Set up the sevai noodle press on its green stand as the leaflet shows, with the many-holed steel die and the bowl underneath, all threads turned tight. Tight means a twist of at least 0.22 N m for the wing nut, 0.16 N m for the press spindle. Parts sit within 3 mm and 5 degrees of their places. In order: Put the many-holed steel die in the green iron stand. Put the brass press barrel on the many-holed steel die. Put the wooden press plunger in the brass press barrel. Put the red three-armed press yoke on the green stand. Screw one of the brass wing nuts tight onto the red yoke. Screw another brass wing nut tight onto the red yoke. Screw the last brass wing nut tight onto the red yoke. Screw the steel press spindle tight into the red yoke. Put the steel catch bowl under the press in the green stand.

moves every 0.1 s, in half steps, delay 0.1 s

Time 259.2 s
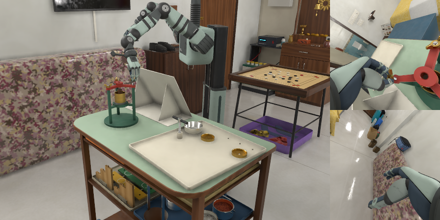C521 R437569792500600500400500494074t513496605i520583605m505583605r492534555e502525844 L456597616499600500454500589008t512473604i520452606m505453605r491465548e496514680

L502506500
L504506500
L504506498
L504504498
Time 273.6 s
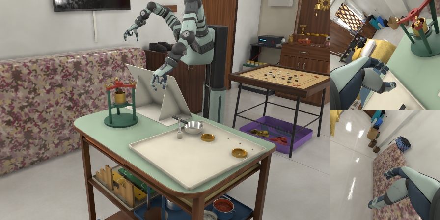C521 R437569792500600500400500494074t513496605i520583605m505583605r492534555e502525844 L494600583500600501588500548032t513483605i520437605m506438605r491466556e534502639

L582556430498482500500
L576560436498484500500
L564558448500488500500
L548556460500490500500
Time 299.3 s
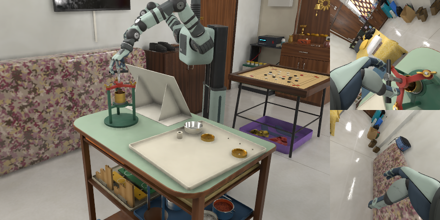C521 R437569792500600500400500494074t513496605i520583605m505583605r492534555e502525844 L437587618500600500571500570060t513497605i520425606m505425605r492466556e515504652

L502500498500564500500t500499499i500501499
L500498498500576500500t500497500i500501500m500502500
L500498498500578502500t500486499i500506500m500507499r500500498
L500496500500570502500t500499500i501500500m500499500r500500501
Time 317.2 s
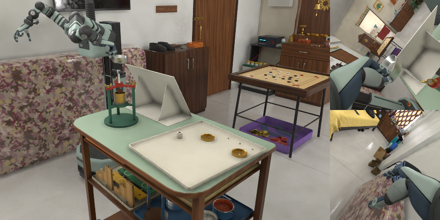C521 R240570784500600500418500442074t513496605i520583605m505583605r492534555e272525863 L424574651521597515424526440000t512469605i520458605m505455606r492464547e370527692

B528480512
B522485509
B515489506
B508494503
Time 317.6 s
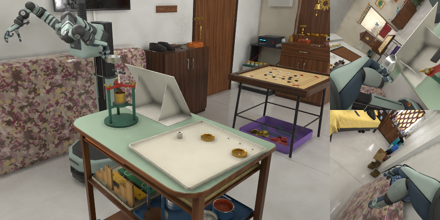C521 R228569777500600499420500440074t513496605i520583605m505583605r492534555e255525857 L416574650520597516426526438000t512469605i520458605m505455606r492464547e360527690

hold
hold
hold
hold
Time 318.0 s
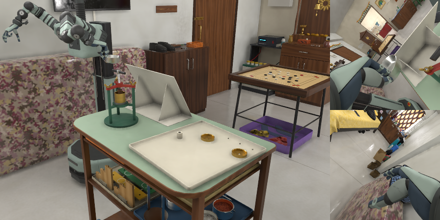C521 R227569776500600499421499439074t513496605i520583605m505583605r492534555e252525856 L415574650520597516426525438000t512469605i520458605m505455606r492464547e358527689

hold
hold
hold
hold
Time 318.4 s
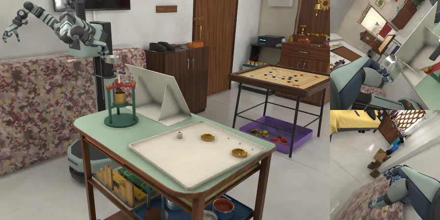C521 R227570776500600500420500439074t513496605i520583605m505583605r492534555e252525855 L415575650520597516426526438000t512469605i520458605m505455606r492464547e357527689

L502498504500502500500
L496490508500514500500
L486484514500528500500
L474508526500546498500e508410560
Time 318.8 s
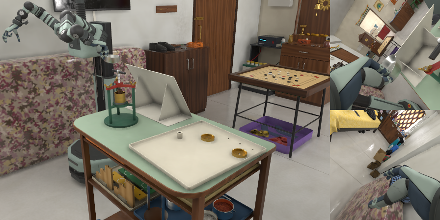C521 R227569776500600500420500439074t513496605i520583605m505583605r492534555e252525855 L414574650521597515422526443000t513468605i520458605m505455606r492464547e357525690

L464546532500560498500e518408568
L454580528500566498500
L450602520500566496500
L452616510500560496500
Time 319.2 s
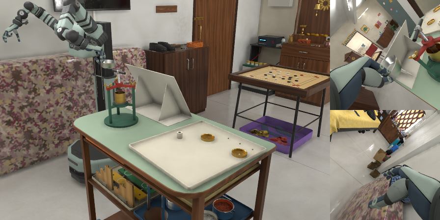C521 R227569777500600499420499439074t513496605i520583605m505583605r492534555e252525855 L407585656527596506406527479000t513468605i520458606m505455606r492464547e361508702

L454620498500554496500
L460618480500540496500
L466614462500526494500
L478604438498512492500
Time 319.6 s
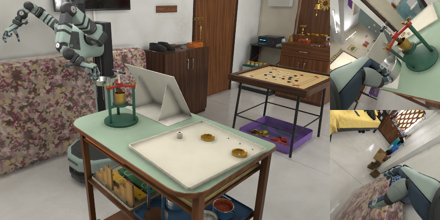C521 R227569776500600500420500439074t513496605i520583605m505583605r492534555e252525855 L397609653531595496406531512000t513468605i520458606m505455606r492464547e357514699

L488592418498504488500
L500578404496500480500
L508568404496500476500
L512566422496500476500
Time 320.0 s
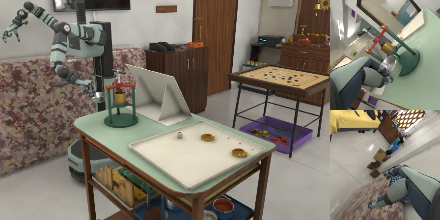C521 R227569776500600500420500439074t513496605i520583605m505583605r492534555e252525855 L395628636541591494410542514000t513468605i520458606m505455606r492464547e348541689

L512564444496500480500
L508556470496502488500
L504544488498502494500
L502528498
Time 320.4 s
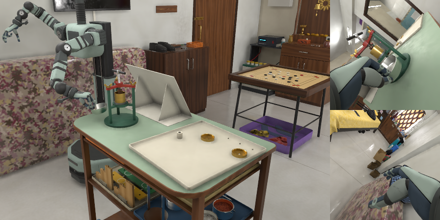C521 R227569776500600500421500439074t513496605i520583605m505583605r492534555e252525855 L397640625552585492416553513000t513468605i520458606m505455606r492464547e347570687

L502516502
L502506502
Lt503486495i498505498
hold
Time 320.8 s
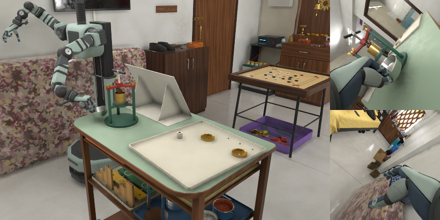C521 R227569776500600500420500439074t513496605i520583605m505583605r492534555e252525855 L397644625552585492416553514000t513468605i520458606m505455606r492464547e348576688

hold
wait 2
L500496500
hold
hold
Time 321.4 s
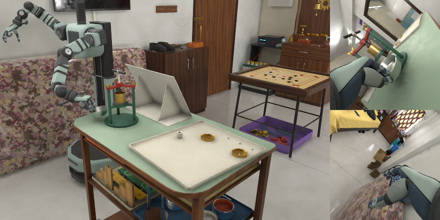C521 R227569776500600500420500439074t513496605i520583605m505583605r492534555e252525855 L397644625552585492416553514000t513468605i520458605m505455606r492464547e348576688

L502498502t502486495i499503499
hold
hold
hold
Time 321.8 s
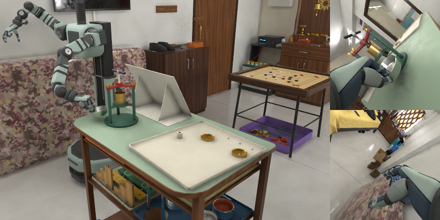C521 R227569776500600500420500439074t513496605i520583605m505583605r492534555e252525855 L397643625552585492416553514000t513468605i520458606m505455606r492464547e348576688

hold
hold
hold
L518498504
L536498504
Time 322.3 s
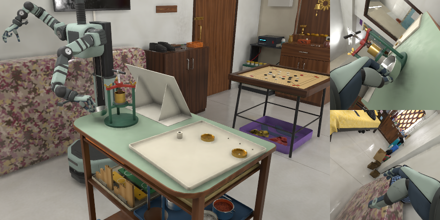C521 R227569776500600500420500439074t513496605i520583605m505583605r492534555e252525855 L397643625552585492416553514000t513468605i520458606m505455606r492464547e348576688

L546500504
L548502502
L548502500
L548502498
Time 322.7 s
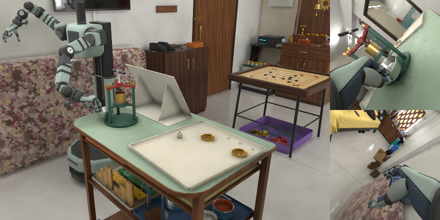C521 R227569776500600500420500439074t513496605i520583605m505583605r492534555e252525855 L407644625553585492416553514000t513468605i520457606m505455606r492464547e351574686

L546502496
L544502494
L542504494
L536506496
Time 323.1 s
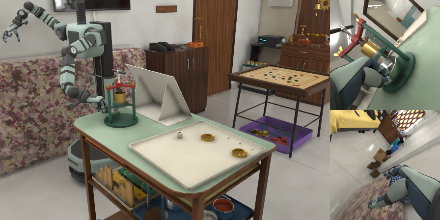C521 R227569776500600500420500439074t513496605i520583605m505583605r492534555e252525855 L416645624553585492416553514000t513468605i520457606m505455606r492464547e356574683

L526508498
L516510500
hold
hold
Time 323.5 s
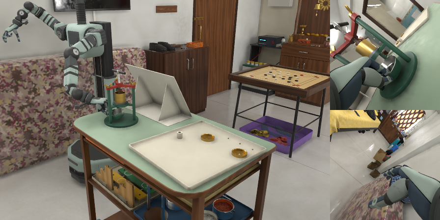C521 R227569776500600500420500439074t513496605i520583605m505583605r492534555e252525855 L421647623553585492416553514000t513468605i520457606m505455606r492464547e360576682

hold
hold
hold
L500500502
hold
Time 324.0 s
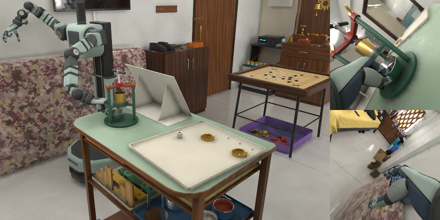C521 R227569776500600500420500439074t513496605i520583605m505583605r492534555e252525855 L420647623553585492416553514000t513468605i520457606m505455606r492464547e360576682

hold
hold
Lt501493498i500502500m500503499
Lt500501500i500499500m500501500
Lm500499500
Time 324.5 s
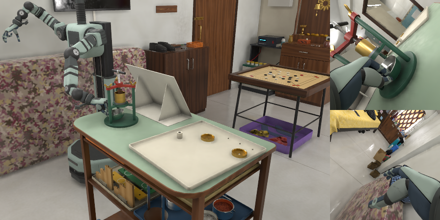C521 R227569776500600500420500439074t513496605i520583605m505583605r492534555e252525855 L420647623553585492416553514000t513468605i520457606m505455606r492464547e360577682

Lt500501500
Lt500501499i499500500m500499499
Lt500501500i499499501m500499500
Lt500505500i500495500m500495500
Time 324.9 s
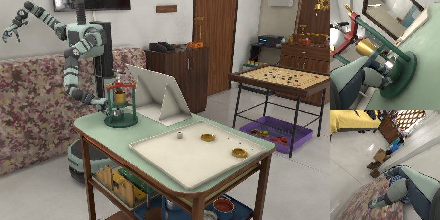C521 R227569776500600500420500439074t513496605i520583605m505583605r492534555e252525855 L420647623553585492417553514003t513470605i520455606m505453606r492464547e360576682

Lt500508500i500488500m500492500r500501504
Lt500508500i500489498m500492500
Lt500504500i500490498r500501504
Lt500501500i501496499m500498500r500501504
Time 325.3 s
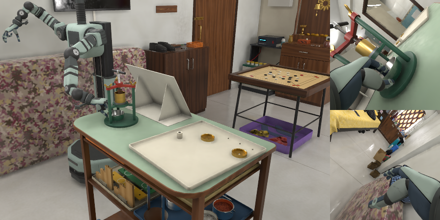C521 R227569776500600500420500439074t513496605i520583605m505583605r492534555e252525855 L420647623553585492416553514018t513477605i519447606m505446606r492465550e360577682

Lt500499500i501500500r500501504
hold
Lr500500502
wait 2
L496490502
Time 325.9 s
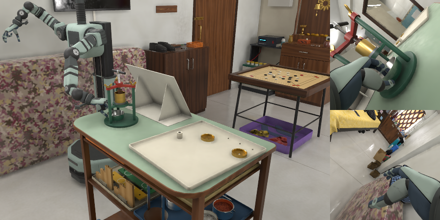C521 R227569776500600500420500439074t513496605i520583605m505583605r492534555e252525855 L420647623553585492417553514020t513477605i520444605m505444606r492466555e360577682

L490482504
L488478504
L488478504498502500500
L488482502498506498500
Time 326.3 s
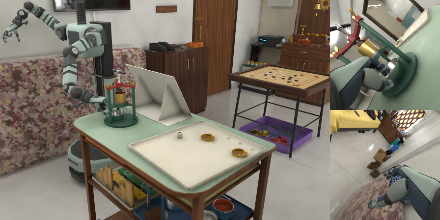C521 R227569776500600500420500439074t513496605i520583605m505583605r492534555e252525855 L419644623553585492416553514020t513477605i520444605m505444606r492466555e358574682

L486488502498510494500
L484496500496516490500
L482500500496522486500
L482502500496522486500
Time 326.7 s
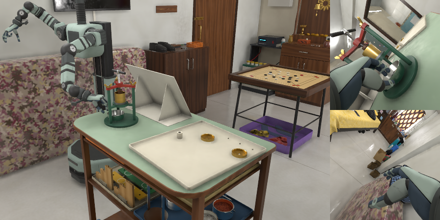C521 R227569776500600500420500439074t513496605i520583605m505583605r492534555e252525855 L415642623555582486420557518020t513477605i520444605m505444606r492466555e355571683

L486502500496520488500
L490504500496516490500
L494502502498512492500
hold
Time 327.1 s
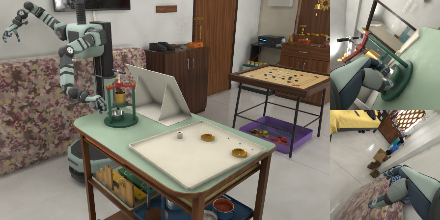C521 R227569776500600500420500439074t513496605i520583605m505583605r492534555e252525855 L412642622560577476429564528020t513477605i520444605m505444606r492466555e351574686

hold
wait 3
L502500500
L504500500
hold
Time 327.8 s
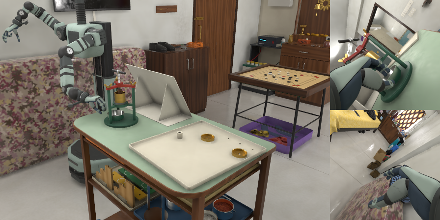C521 R227569776500600500420500439074t513496605i520583605m505583605r492534555e252525855 L412642622560576474430566530020t513477605i520444605m505444606r492466555e350575686

hold
hold
L502510500t500496500i500503500m500504500
L504520500t500494500i500505500m500506500
L508524500t500494500i500505500m500506500
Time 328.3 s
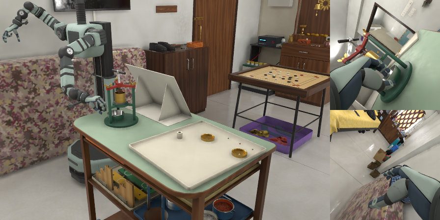C521 R227569776500600500420500439074t513496605i520583605m505583605r492534555e252525855 L412643622560576474430566529019t513476605i520445605m505445606r492466555e350576686

L512518498t500494500i500505500m500506500
L516512498t500495500i500505500m500506500
L518506498t500495500i500505500m500506500
L518502500t500494500i500506500m500506500
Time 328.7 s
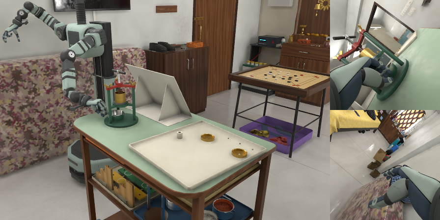C521 R227569776500600500420500439074t513496605i520583605m505583605r492534555e252525855 L414647622560576474430566529005t513469605i520451605m505453606r492466555e353581687

L518500500i500506500
L518500500t500495498i499503499m500503498
L518500500t500494498i499503499m499503498r500500499
L518500498t500496499m500502499
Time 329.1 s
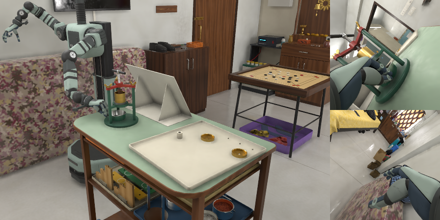C521 R227569776500600500420500439074t513496605i520583605m505583605r492534555e252525855 L417648621560575474431566530000t513465605i520456606m506458606r492466555e355581686

L518498498t500495499m500502499
Lt501496499m500501499
Lt501497499i500499500
hold
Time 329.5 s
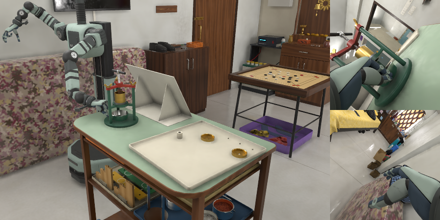C521 R227569776500600500420500439074t513496605i520583605m505583605r492534555e252525855 L420648621560576474431566530000t512465605i519459605m506458605r492466554e356581685

Lt501496499
hold
L502500502
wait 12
L504498500
L506498500
L508498500
L506500502
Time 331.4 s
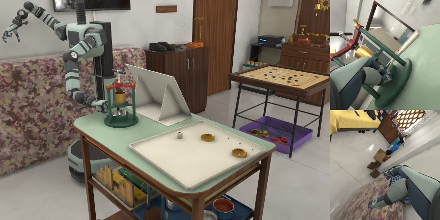C521 R227569776500600500420500439074t513496605i520583605m505583605r492534555e252525855 L421648621560575474431566530000t512465605i519459605m505458605r492466554e356581685

L506500502
hold
hold
hold
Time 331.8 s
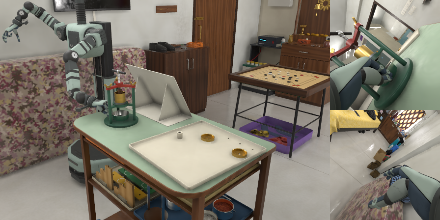C521 R227569776500600500420500439074t513496605i520583605m505583605r492534555e252525855 L422648621560575474431566530000t512465605i519458605m505458605r492466554e357581685

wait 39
L484492504t500498499i501498500m500499500
L464482508t500507500i501490501m500491501r500500501
L444462510500500504500t500517500i502483500m500483500
L438442512502500510500t500519500i500480500m500481500
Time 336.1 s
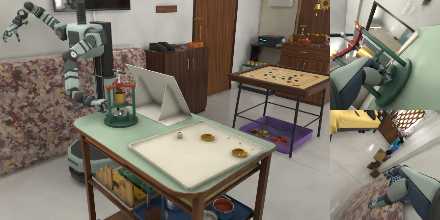C521 R227569776500600500420500439074t513496605i520583605m505583605r492534555e252525855 L418647621560576474430565530000t512466605i520457606m505455606r492466555e355580685

L440420510506500518500i500485499e460382504
L450404510510500522500i499492499e478362506
L460400508510500524500e494360512
L466408508510500522500
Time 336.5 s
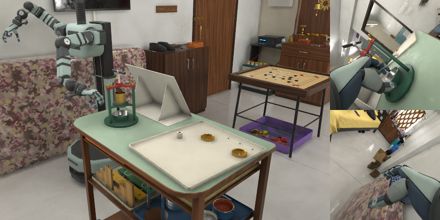C521 R227569776500600500420500439074t513496605i520583605m505583605r492534555e252525855 L406632623552583477424556532034t512484605i520437606m505437606r492466555e348557686

L474424506510500518500
L480446504508500514500
L490472502504500508500
hold
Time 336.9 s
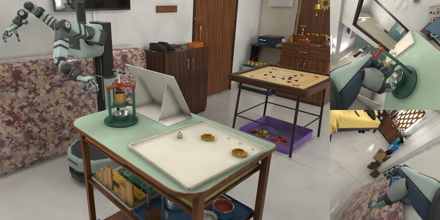C521 R227569776500600500420500439074t513496605i520583605m505583605r492534555e252525855 L399616624540590483417543535036t512485605i520437606m505436606r492466555e349536690

L500500500
hold
hold
hold
